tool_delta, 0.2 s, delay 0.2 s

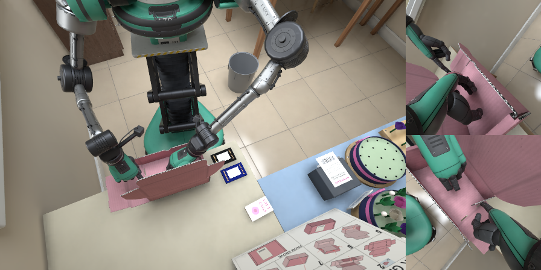R -255 774 250, -26 88 40, 49 48 -73, 0, tips 31 83 87, 26 143 97, 5 40 64, -10 38 57, -16 28 78. L -68 824 252, 9 97 -22, 98 -5 19, 42, tips 15 -19 124, 24 -75 125, 6 -75 125, -10 -40 66, -22 -39 59. Base. Camera 1605, 1 90 43, 100 -1 0

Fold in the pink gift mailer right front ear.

R529533482500500500500t500500500i502501497m500500500r500499501l500501494 L502500508498500501508t500500500i503484501m500500500r500500500l500500500 B500500500
